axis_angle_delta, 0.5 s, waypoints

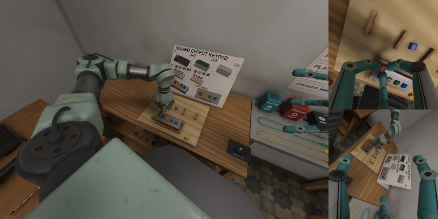R 479 -107 341, 6 87 -49, 90 16 40, 142, tips 0 -82 147, 71 41 147, -71 41 147. L 437 312 50, 1 1 -100, 92 -38 1, 16, tips 0 16 132, 13 -7 133, -14 -8 132. Base. Camera 87 47 569, 51 39 -76, 60 -80 0

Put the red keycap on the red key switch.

left position: -2.3 -1.2 0.8; rotation: 0.01 0.01 -1.00 50.0; gripper: 0.0; thumb: 0.0 -0.2 -0.2; index: -0.5 0.3 -0.3; middle: 0.5 0.4 -0.4
base: 0.0 0.0 0.0
